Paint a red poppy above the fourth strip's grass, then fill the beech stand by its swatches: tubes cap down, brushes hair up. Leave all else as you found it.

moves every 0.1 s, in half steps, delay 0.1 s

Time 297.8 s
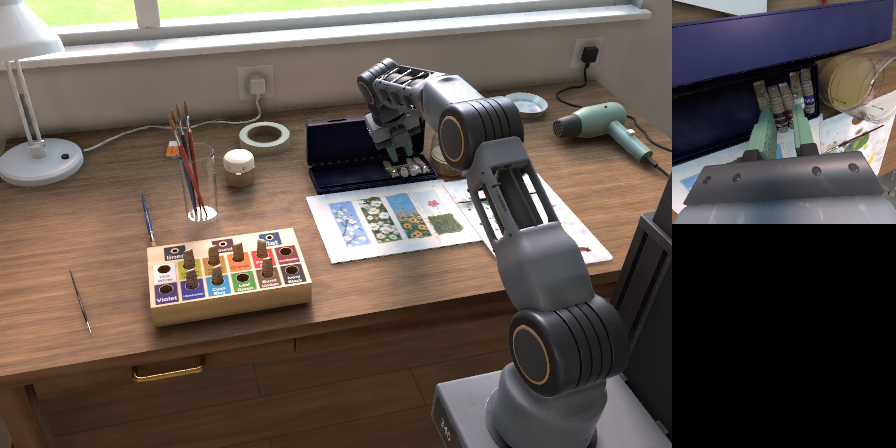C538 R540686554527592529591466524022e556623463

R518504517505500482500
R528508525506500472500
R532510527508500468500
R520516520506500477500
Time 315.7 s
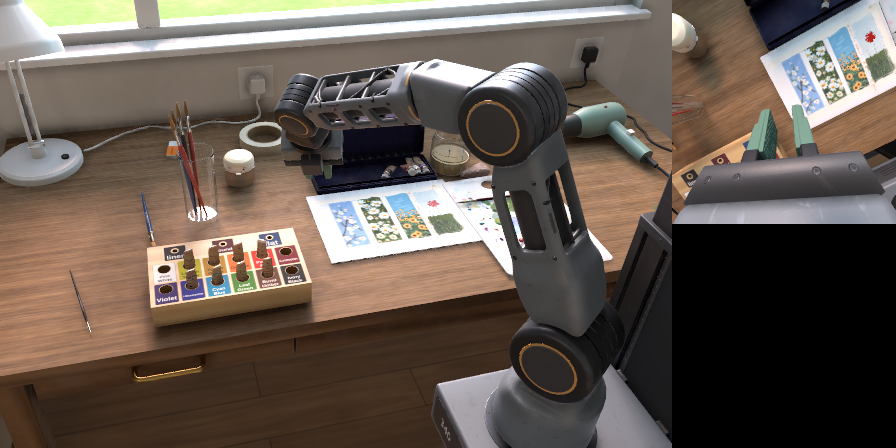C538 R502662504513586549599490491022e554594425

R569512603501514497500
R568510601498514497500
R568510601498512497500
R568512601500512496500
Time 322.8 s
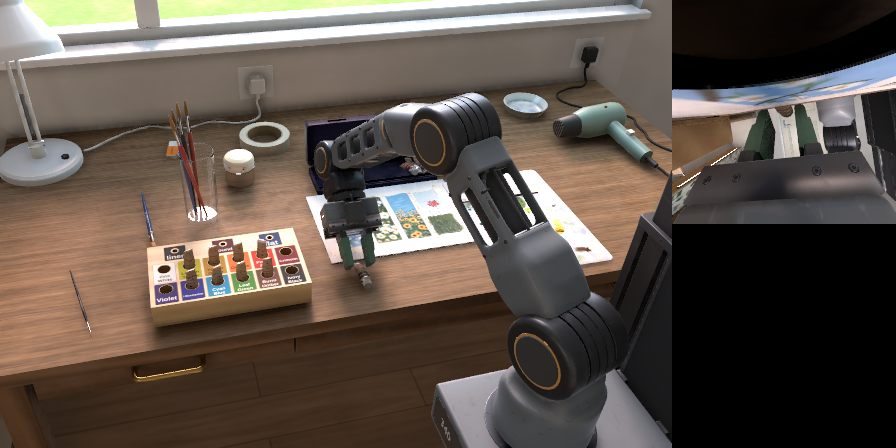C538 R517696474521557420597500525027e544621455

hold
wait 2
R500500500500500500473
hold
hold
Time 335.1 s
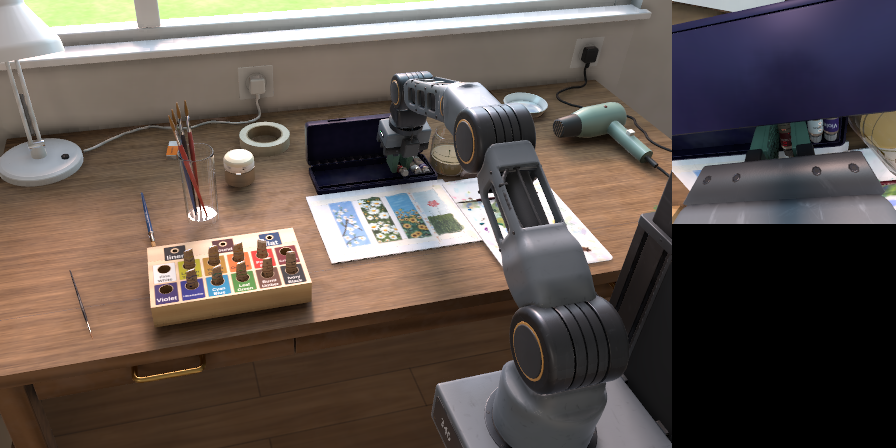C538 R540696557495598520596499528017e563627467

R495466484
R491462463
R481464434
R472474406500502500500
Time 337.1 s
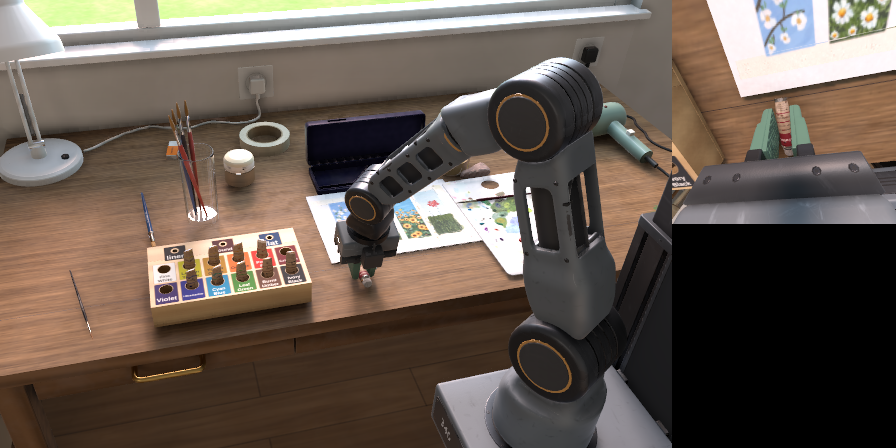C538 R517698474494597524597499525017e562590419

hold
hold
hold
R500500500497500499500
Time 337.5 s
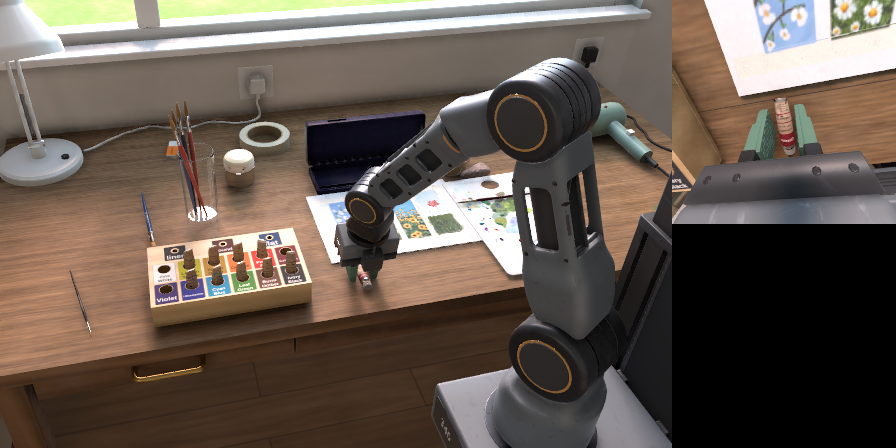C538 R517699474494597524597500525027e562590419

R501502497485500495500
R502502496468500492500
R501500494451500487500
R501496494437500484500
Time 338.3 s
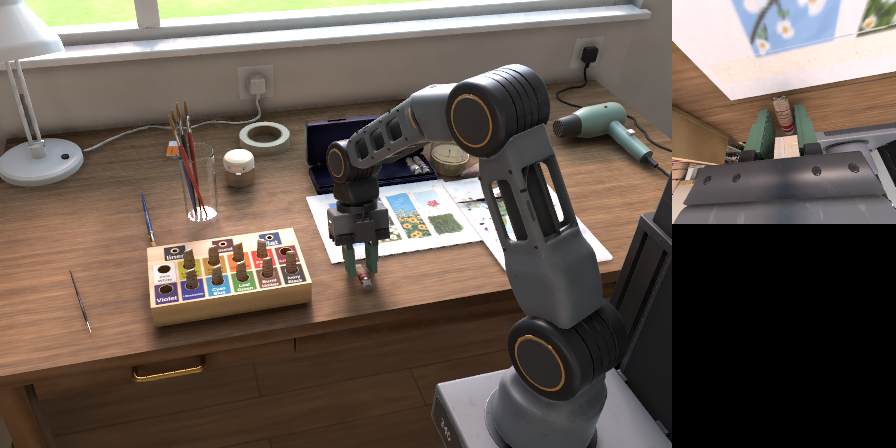C538 R517697473512588455597500525027e551603440

R499494506431500482500
R499494506437500484500
R500496504451500487500
R501498502468500492500
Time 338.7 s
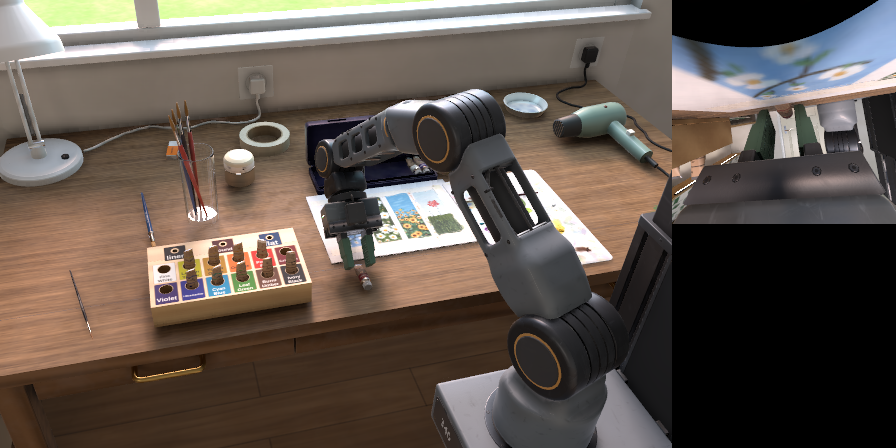C538 R517696474520559422597500525027e545619454

R501500502485500495500
hold
hold
hold
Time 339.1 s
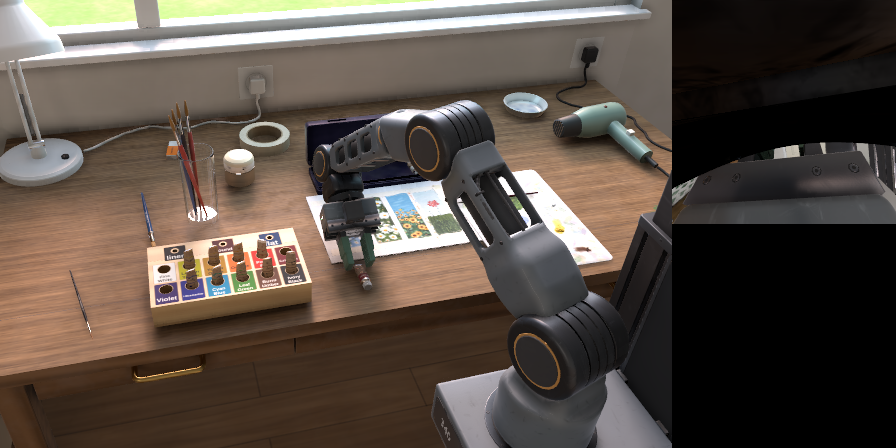C538 R517696474521553418597500525027e544622456

R499500498500500500473
hold
hold
hold
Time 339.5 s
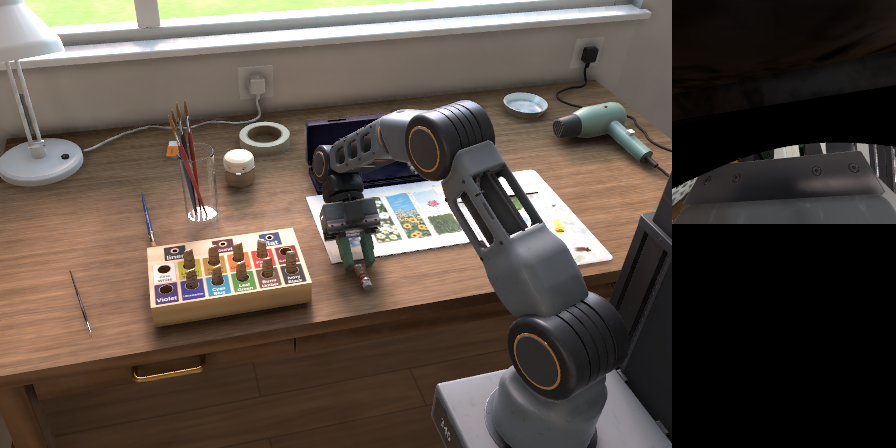C538 R517696474521553418597500525024e544622456

hold
hold
hold
hold
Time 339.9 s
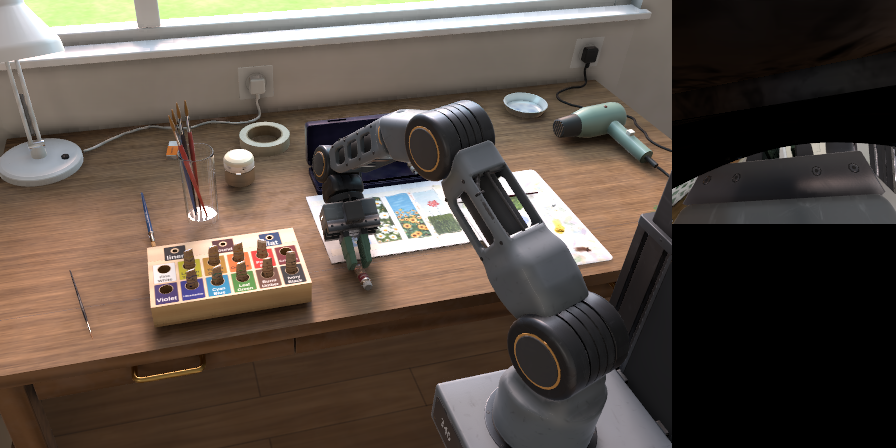C538 R517696474521553418597500525015e544622456

R502496499504500500500
R502486499511500502500
R499472498522500505500
R494458499534500509500
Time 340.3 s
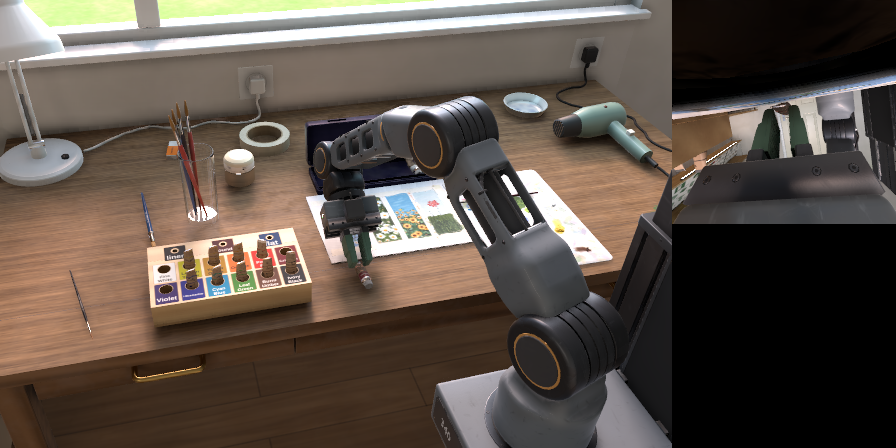C538 R517693474520560422597500525015e546617453

R482452498546500513500
R467452500555500515500
R453456502562500515500
R446460501565500515500
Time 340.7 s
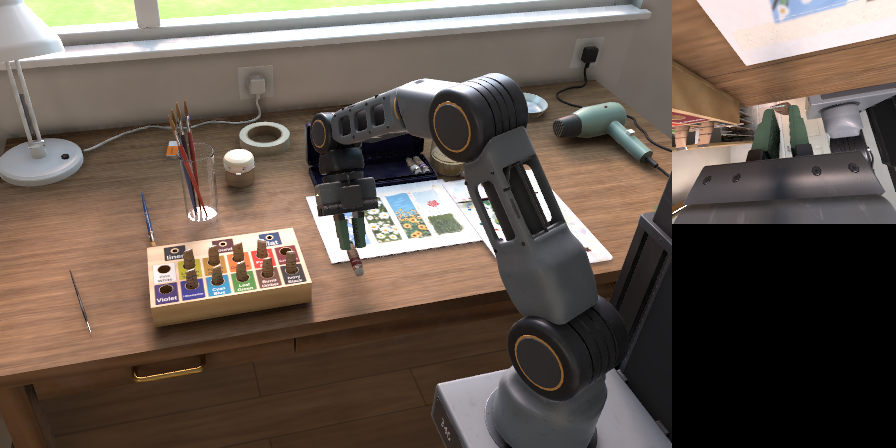C538 R511683474513586451597499525015e550602438

R446462497563500516500
R446464497564498518500
R446468494566500517500
R445470493566500517500
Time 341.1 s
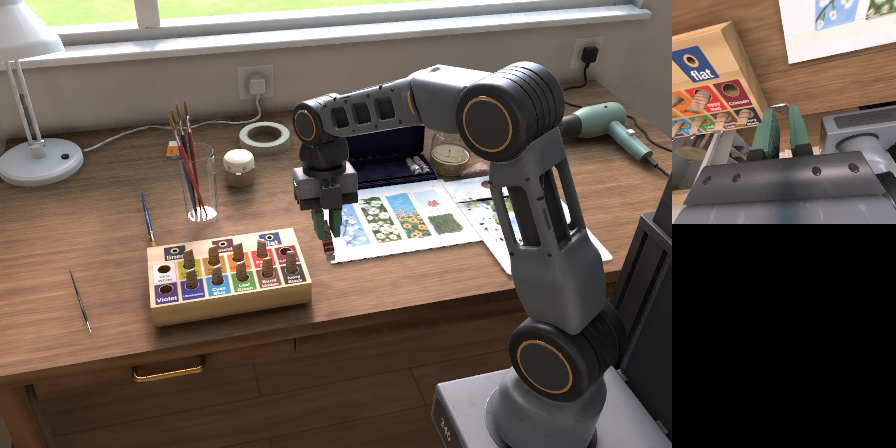C538 R499676473502600496597499525015e556593422

R448474493565500515500
R448476493563500516500
R452486493557500515500
R462502493546498513500
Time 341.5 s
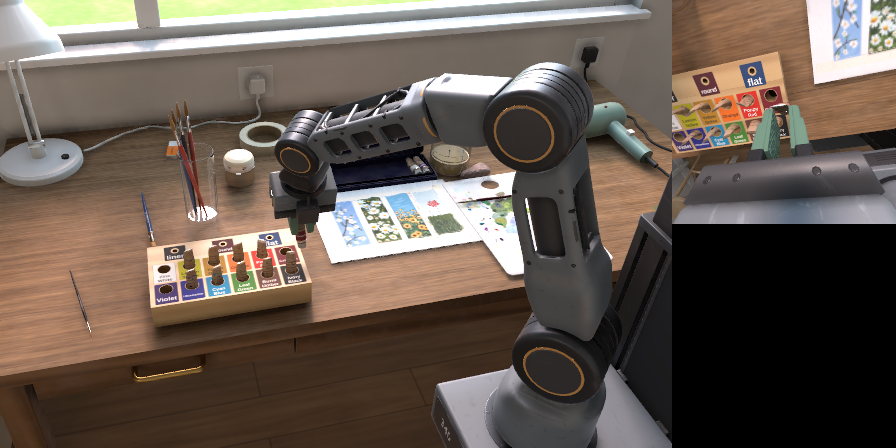C538 R488671471491591540597499524015e559589413

R475516495530498509500
R489524498
R497520499
hold
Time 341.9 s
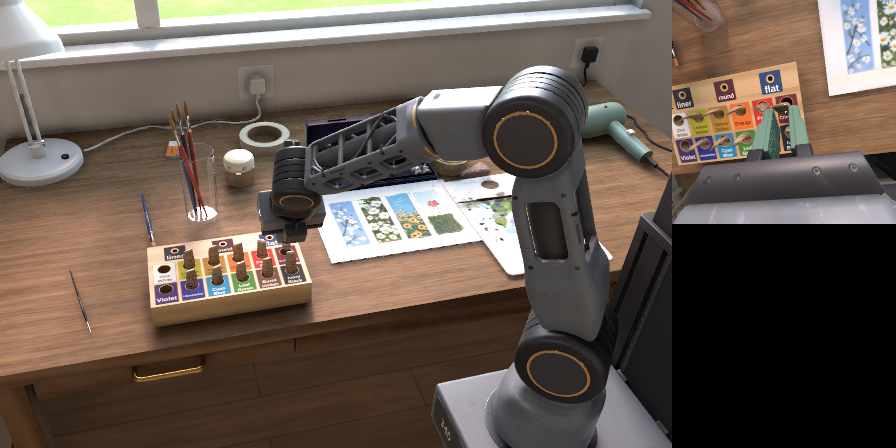C538 R485675471487585551597500525015e557590412

R502502499
hold
hold
R499506506
R499510510
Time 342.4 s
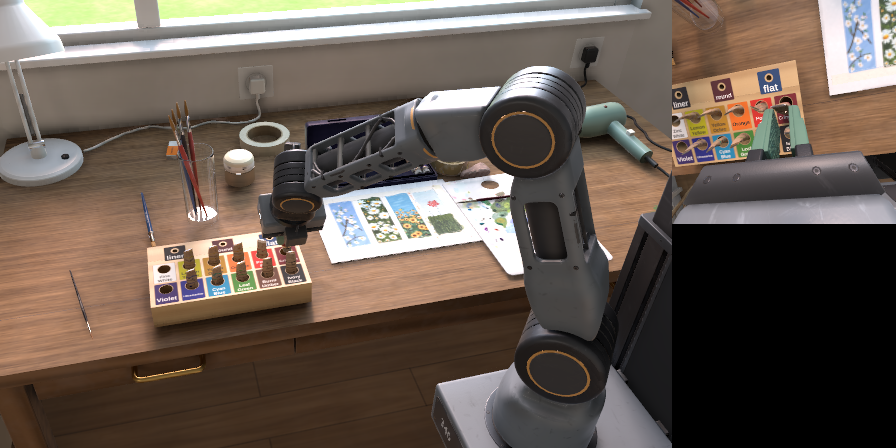C538 R485675470487585551597500525015e557590412

R499512513
R499510513
R499508510
R499508503
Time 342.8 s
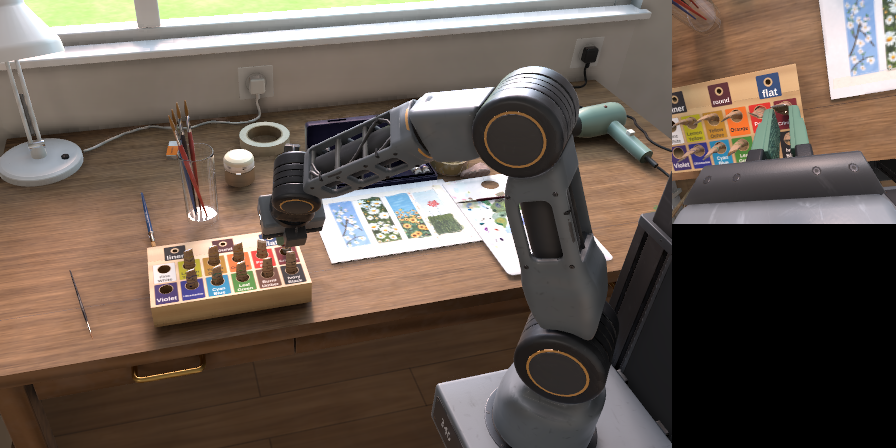C538 R485678473487585551597500525015e555591414

R501516497
R500522496
R501522497
R502518499
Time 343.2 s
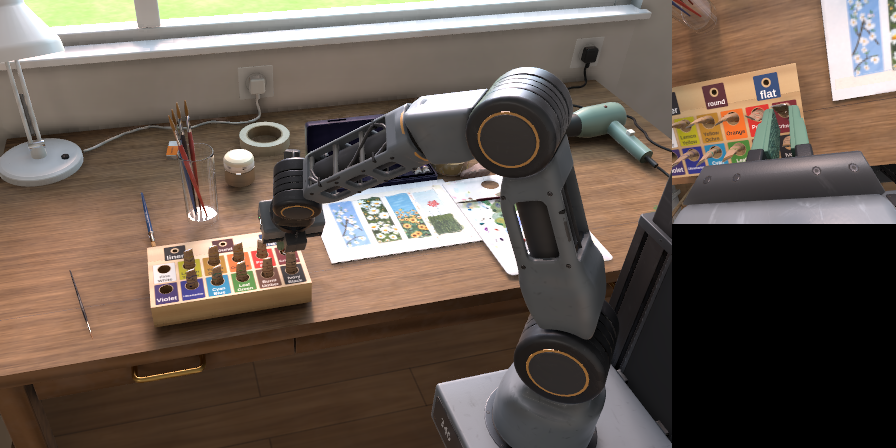C538 R485681473487585551597500525015e553592414

R500518500
R500520500
R500514500
hold
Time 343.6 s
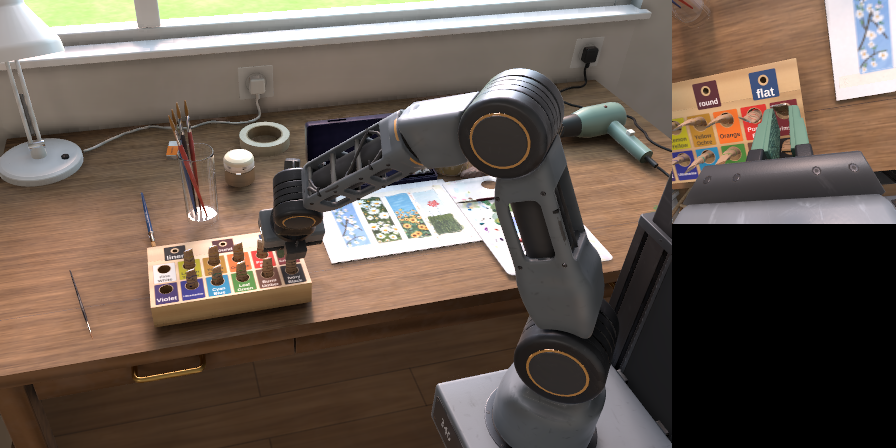C538 R485685473487585551597500525015e552592415

hold
R500500500500500500510
hold
hold
hold
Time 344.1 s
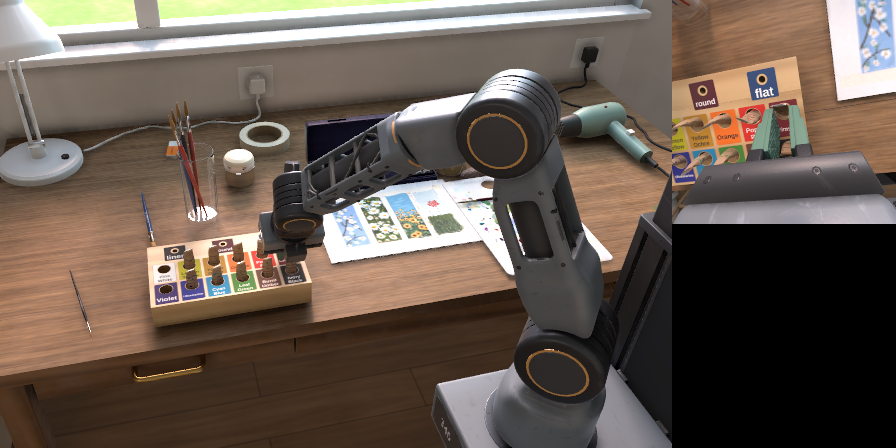C538 R485685473487585551597500525022e552592415

R500496500
R500482500
R502464503
R513450516501504497500
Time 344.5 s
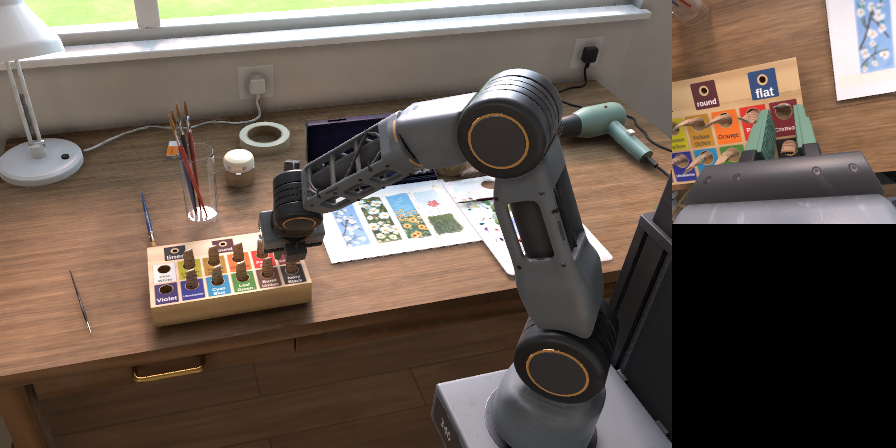C538 R485683473487585551597500525025e553592414

R526442536500506496497
R545450562497510492500
R562462584496514491500
R570476593495516489500
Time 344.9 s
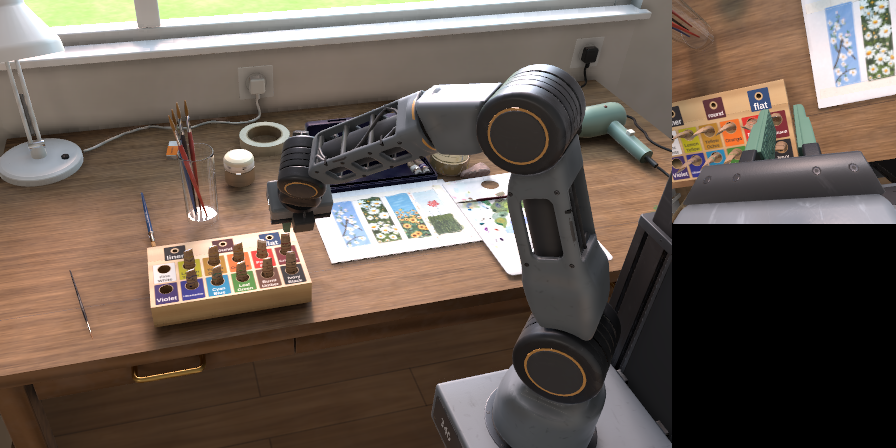C538 R492672482493586551598496520022e558590416

R574484595495516489500
R574494595495516489500
R575502597497516488500
R574508595497516488500
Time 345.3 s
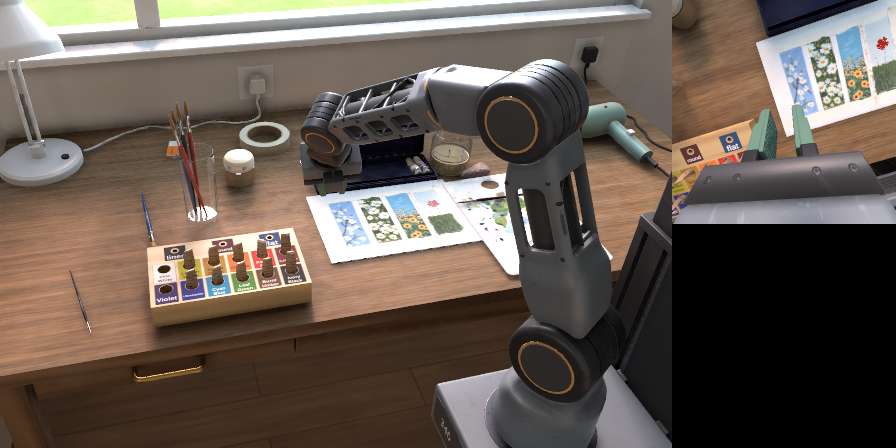C538 R507669502506588547599489509022e558592424

R575510597495516489500
R573512598495516489500
R573514598495516489500
R572518594496516491500
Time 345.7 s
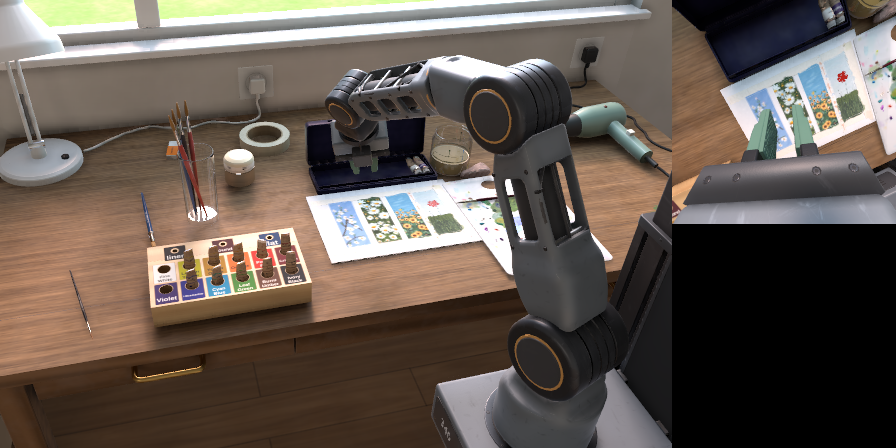C538 R523671523518589542598481498022e557598437

R572524594495518492500
R570532593493518490500
R566540591493516490500
R564546585495514492500
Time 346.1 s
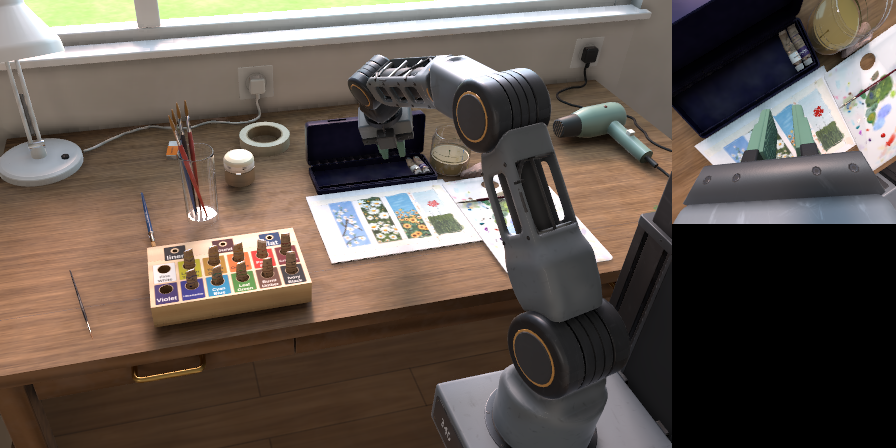C538 R538677542529589535596474487022e557610453

R559546576496512493500
R544536557497510492500
R527522538498506494500
R512510518501504497500
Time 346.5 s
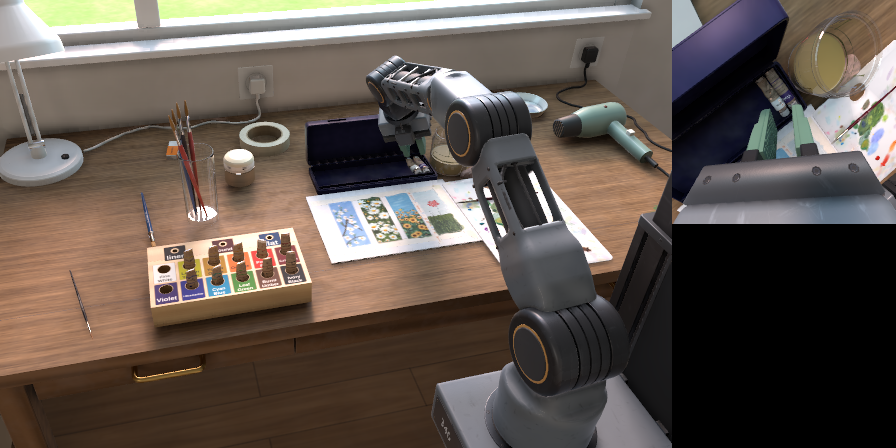C538 R549685556536589529593469480022e558624464

hold
hold
hold
R498512501498500501500
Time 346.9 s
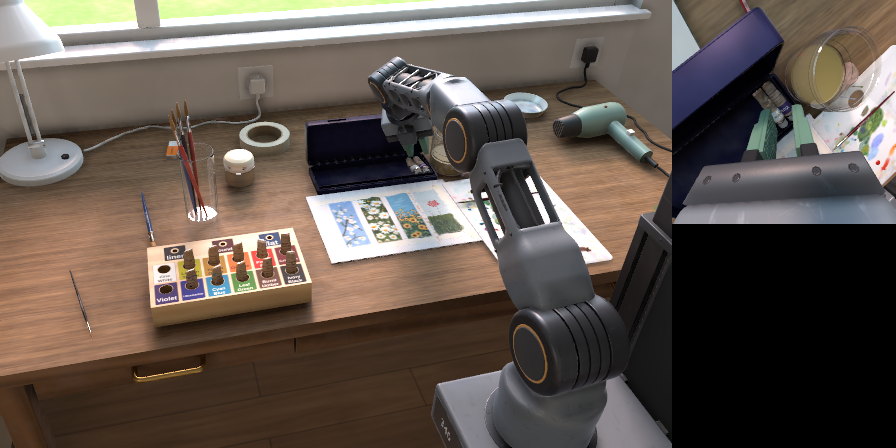C538 R550686558537589529593469479022e558625465

R498526504496500500500
R497538507494500502500
R496542505494502502500
R498538504496502500500
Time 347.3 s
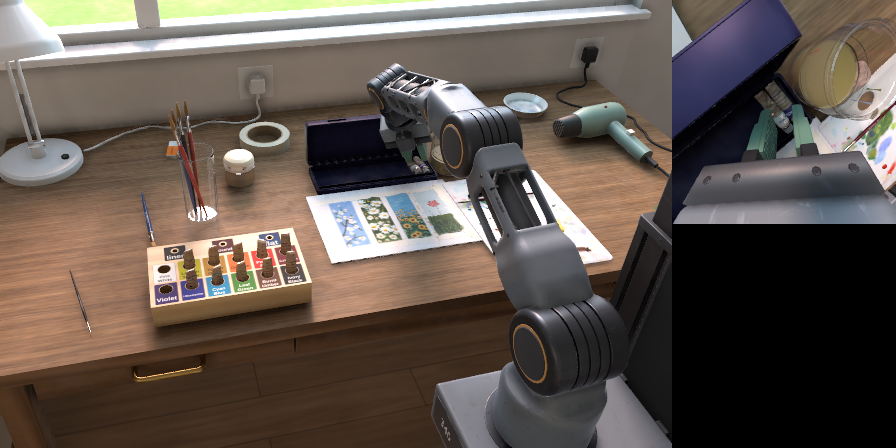C538 R550692559536590525593469480022e558630467

R498528501
R500516500
hold
R500510500
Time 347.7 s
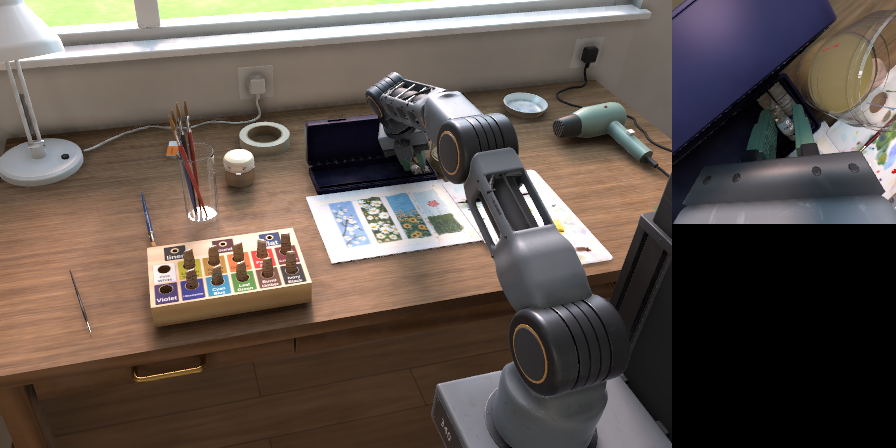C538 R550695559536590524593469480023e557632468

R500510500498500501492
hold
hold
R500510500500500500500
hold
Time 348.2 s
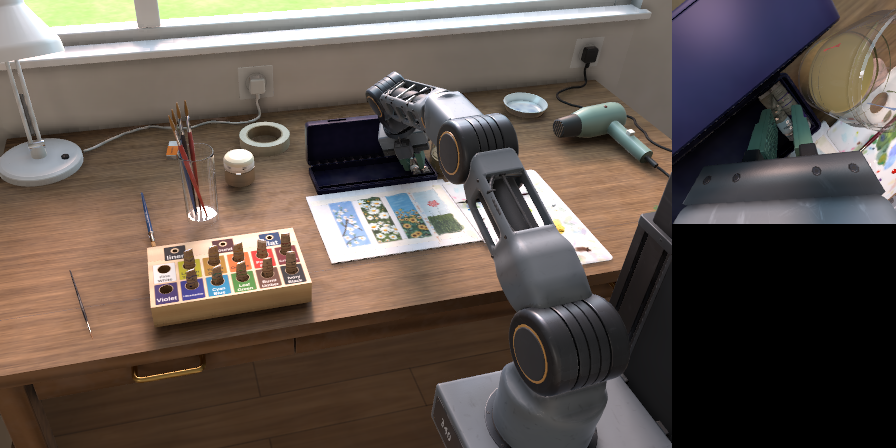C538 R549695559536590524593469480018e557632468

hold
R499510498
R493508497500500500506
R482506495
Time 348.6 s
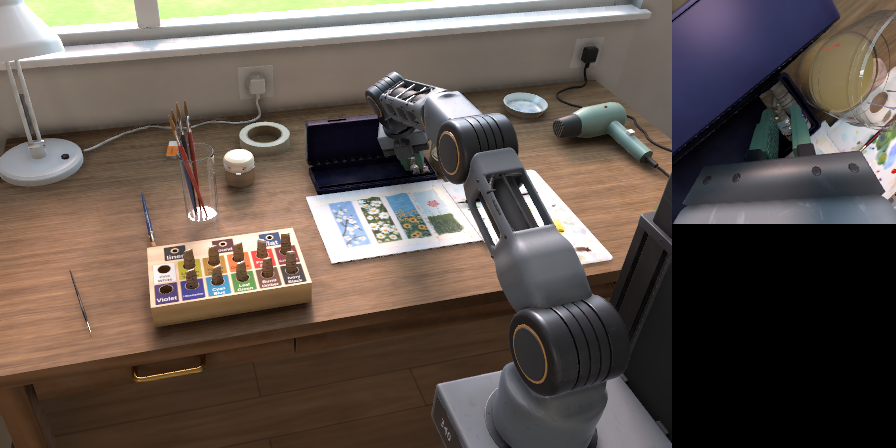C538 R549695559536590524593469480018e557632468

R471508492
R471508492498500501511
hold
hold
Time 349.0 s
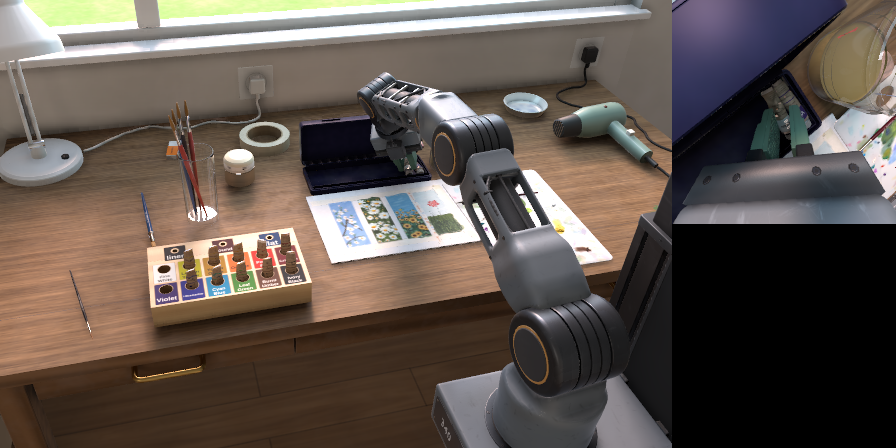C538 R545695558536590524593468480016e555633468

hold
hold
hold
R501500502501502509500
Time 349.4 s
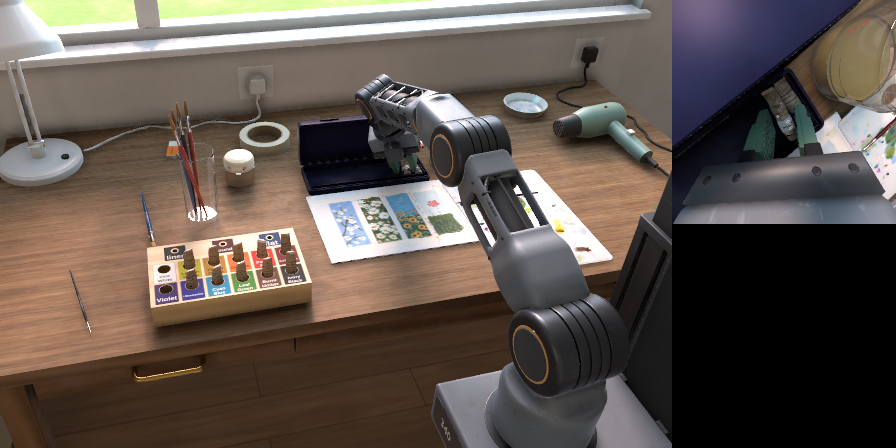C538 R544696557536590524593468480027e555633468

R500504504499502524500
R503506505497502535500
R504510502494502539500
R503514501495502532500
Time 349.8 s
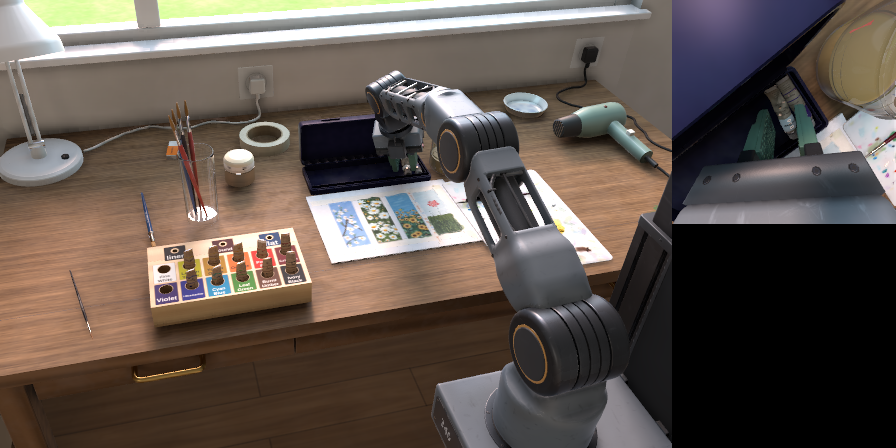C538 R544696558519596522597485479028e560630468

R503520501496500524500
R503524501497500514484
hold
hold
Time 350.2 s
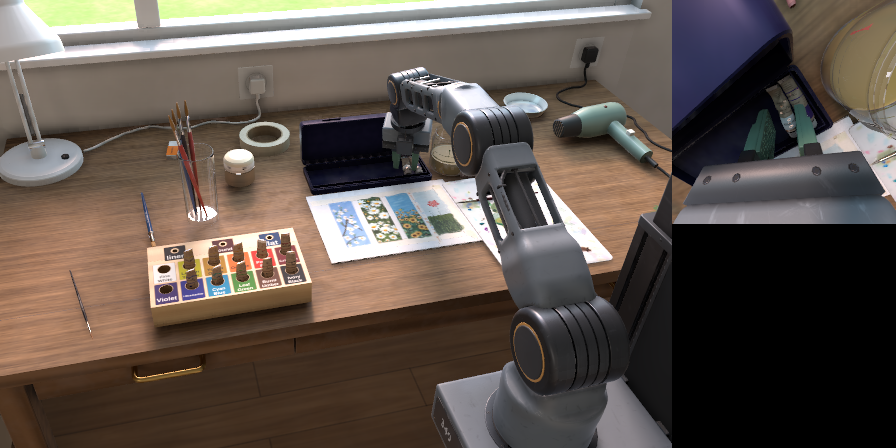C538 R544695558506598521598499479027e562629468

hold
R501524502499500503500
hold
hold
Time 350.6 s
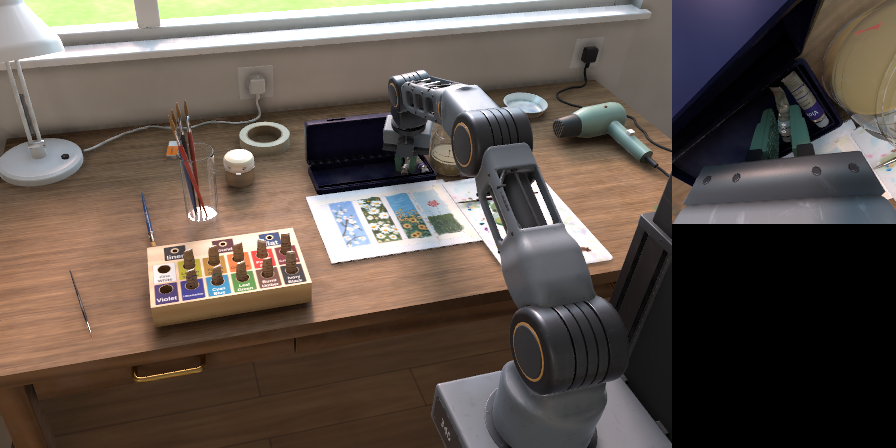C538 R545697558505598520598499479017e562629468

R502510499500500500493
R502510499500500500504
hold
hold
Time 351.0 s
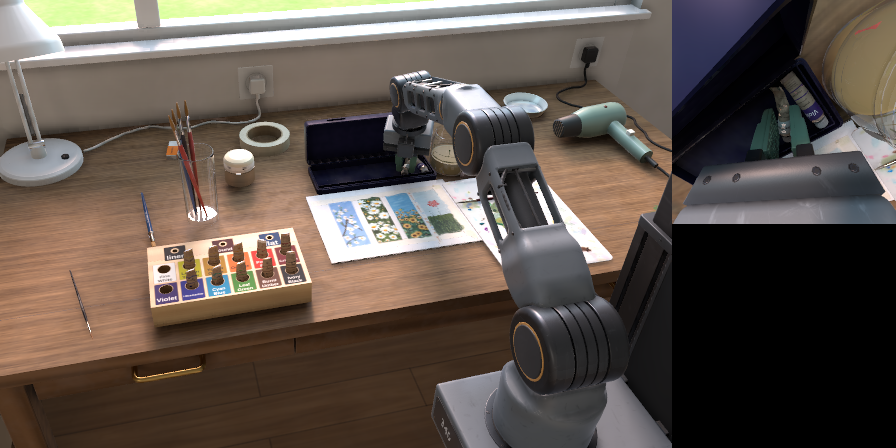C538 R545697558504598521598500479017e563629468

hold
hold
hold
R500506500
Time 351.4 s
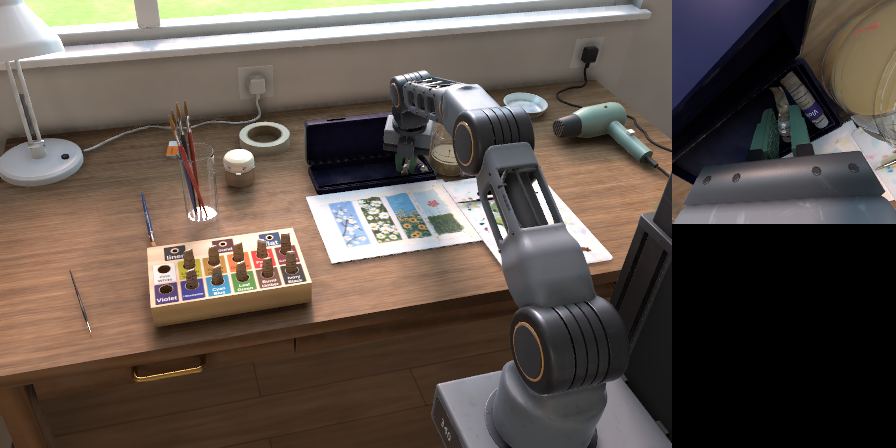C538 R545697558504598521598500479017e563629468

R500500500499500498510
R500500500499500498508
hold
hold
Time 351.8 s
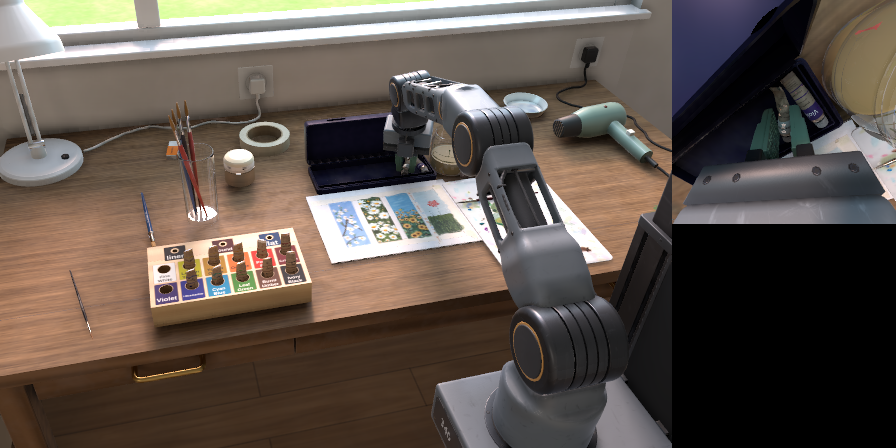C538 R545697558505598520598499479021e562629468

hold
hold
R500496500
R502484499
R504472500501500494500
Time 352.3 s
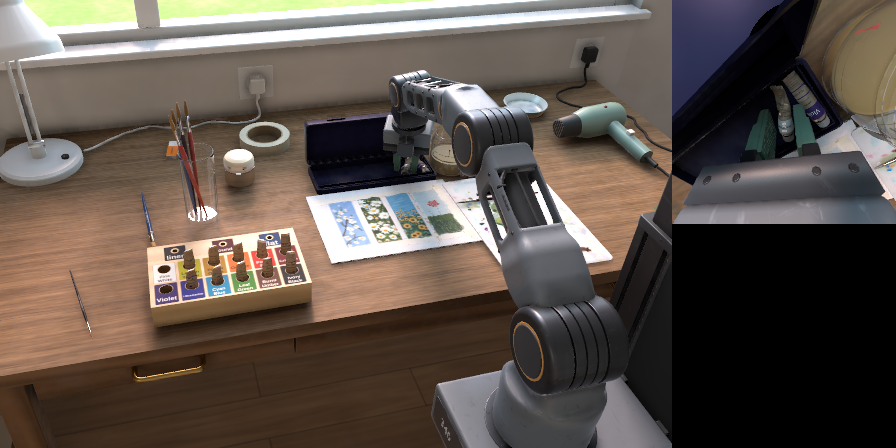C538 R545696558505598520598499479025e563628468

R513460499504498476497
R521456496504498459500
R523460495504498455500
R519474497505498463500
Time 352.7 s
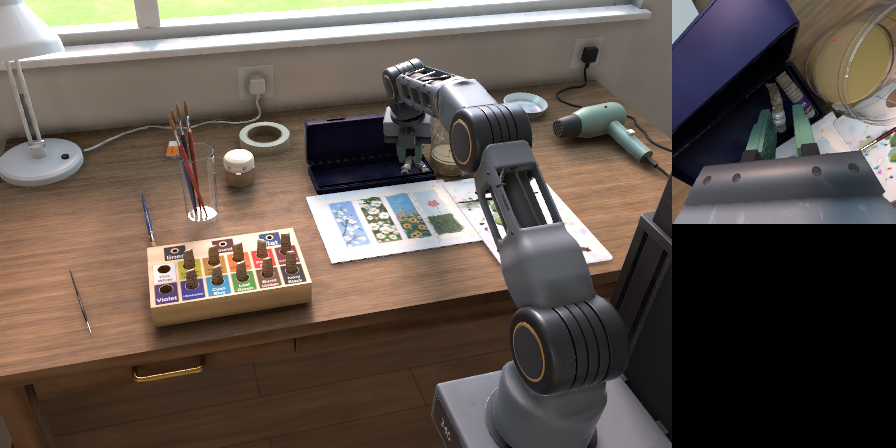C538 R548688558524595522596481480022e560627466

R511488498503498479500
hold
hold
hold
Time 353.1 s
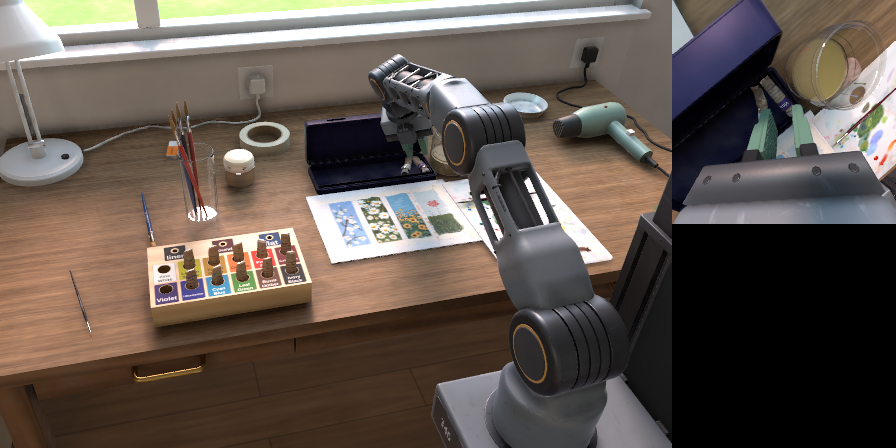C538 R550686557535590524593469480022e558627466

R494504502503500498500
R489510505506498498500
R478522510512498497500
R471528514517498496500
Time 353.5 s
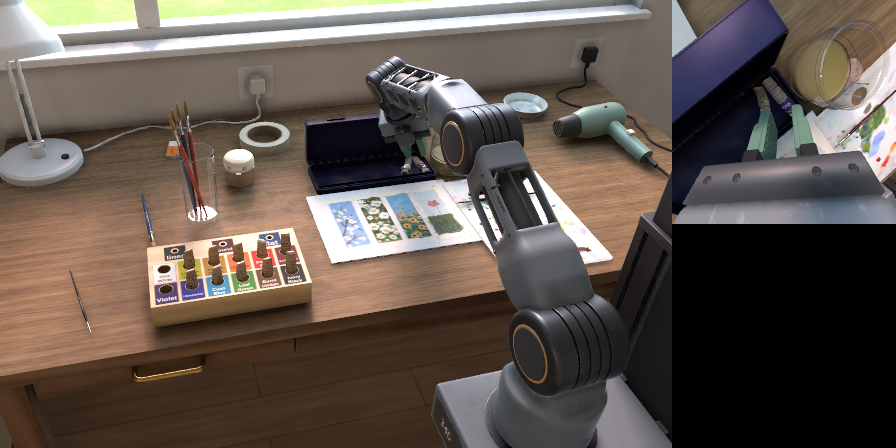C538 R548687558536589527593469480022e557627466

R468530513518498495500
R473524513517498496500
R484518508511498498500
R495514503504500500500
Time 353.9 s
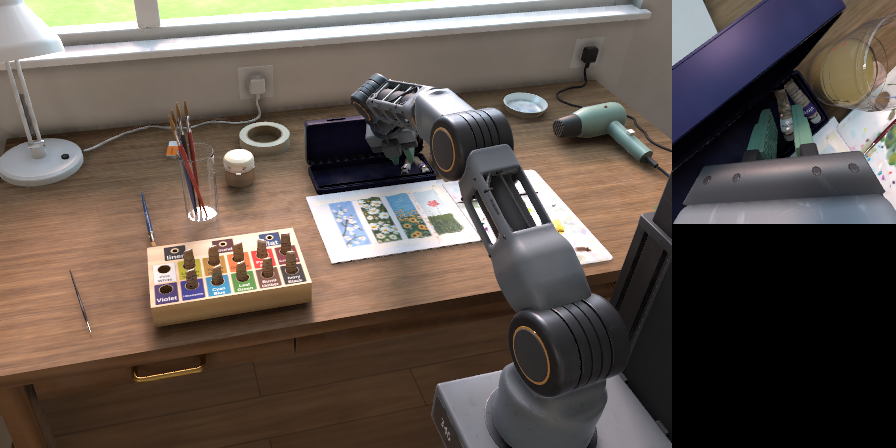C538 R542693561538584538592469477022e553630466

R500510500
R499510498
hold
hold
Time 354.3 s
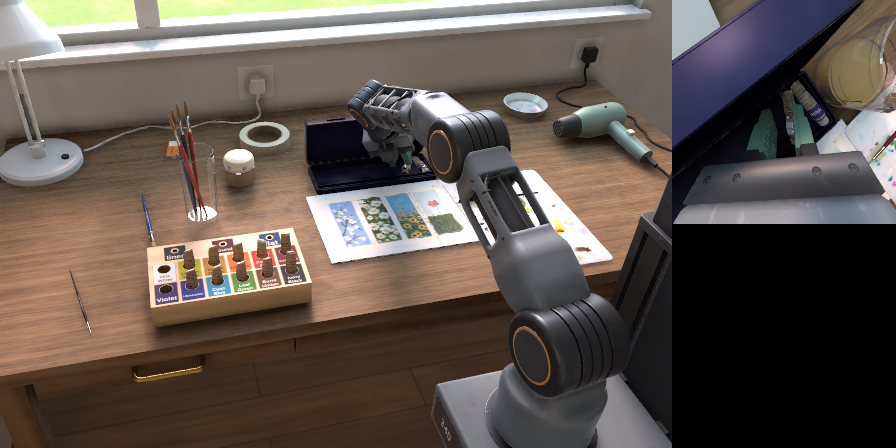C538 R542694561539583539592469476022e553630466

R500504500
R502498499
R511500498
R517502496
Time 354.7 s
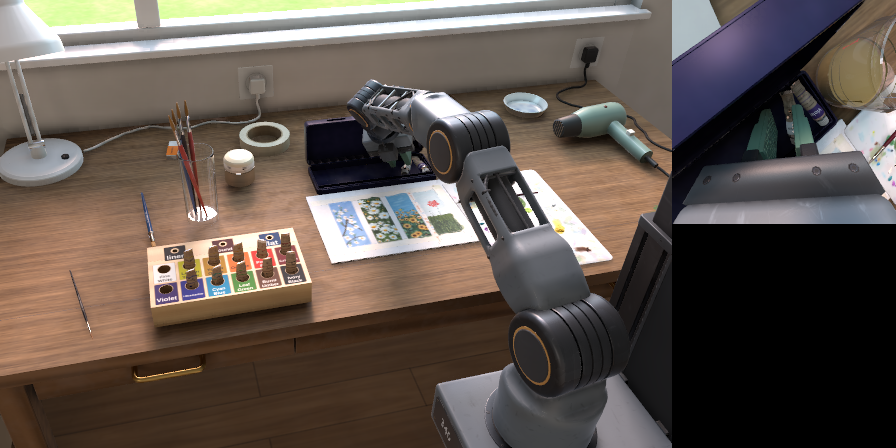C538 R542694561539584539592468477022e554629465

R513508499
R504510500
R502510499
R500510500500500500492
